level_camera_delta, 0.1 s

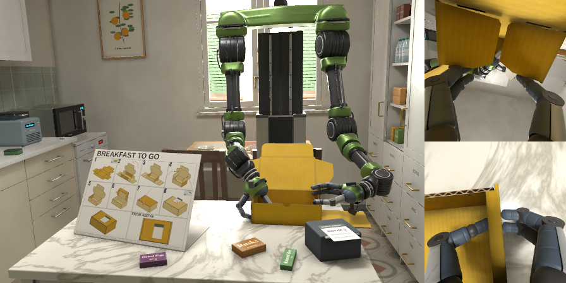R 129 516 1252, -10 88 -47, -98 0 21, 14, tips 0 -14 124, 12 17 129, -12 17 128. L 349 437 1256, -97 12 21, -20 10 -97, 75, tips 0 47 145, 12 -46 146, -12 -46 147. Base. Camera 1381, -1 18 98, 100 4 0

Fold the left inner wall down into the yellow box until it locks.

R500509500498500501533t500482504i500516502m500516502 L499503501500500500501i500500500m500500500 B500500500
